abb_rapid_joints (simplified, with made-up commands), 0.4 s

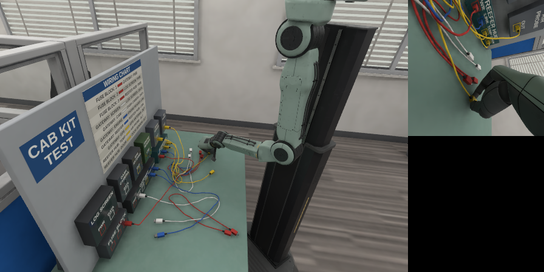R joints 76 -14 92 -32 -36 -5, 96 -420 19, -51 -26 -82, 44 -90 1, 0, tips 17 44 148, 21 71 150, 8 52 82, -13 48 73. Torso joints 832. Base. Camera 738 468 816, -47 -70 -53, -84 54 4
MoveAbsJ [76.0,-13.7,92.2,-32.4,-36.4,-5.1], v10, fine, tool0;
g_MoveTo 0.0;
Set_thumb [17.2,43.6,147.6];
Set_index [21.2,71.1,150.2];
Set_middle [8.2,51.8,82.4];
Set_ring [-13.4,48.4,73.0];
Set_torso [831.9];
Set_base [0.0,0.0,0.0];

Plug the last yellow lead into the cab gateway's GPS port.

MoveAbsJ [75.9,-14.4,95.2,-30.6,-38.7,-7.6], v40, fine, tool0;
g_MoveTo 0.5;
Set_thumb [24.4,78.1,131.5];
Set_index [29.0,34.4,131.7];
Set_middle [8.2,51.8,77.8];
Set_ring [-13.4,49.6,69.5];
